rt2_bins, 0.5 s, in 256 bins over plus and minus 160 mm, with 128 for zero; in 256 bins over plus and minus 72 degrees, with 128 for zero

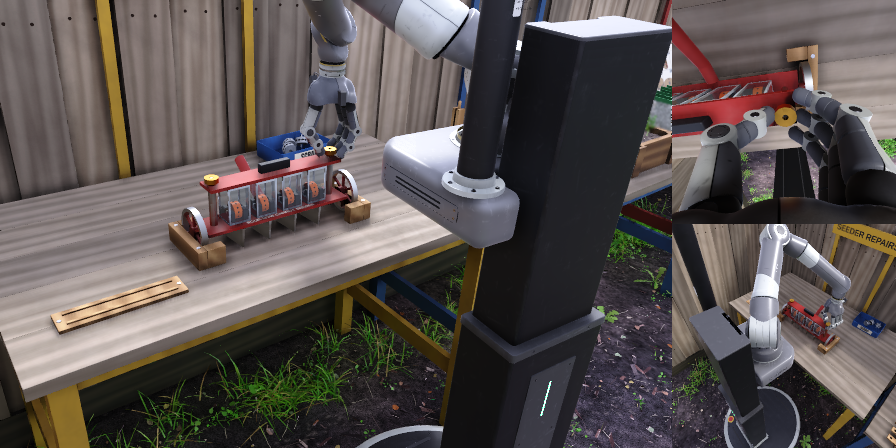R 554 25 184, 0 0 -100, -10 -100 0, 26, tips 0 -24 176, 30 19 177, 0 25 179, -30 18 177. Base. Camera -634 756 719, 74 -48 -47, -52 -85 4

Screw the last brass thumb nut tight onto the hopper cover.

0 128 127 128 128 129 28 238 128 128 128 128 128 128 128 128 128 128 128 128 128 128 128
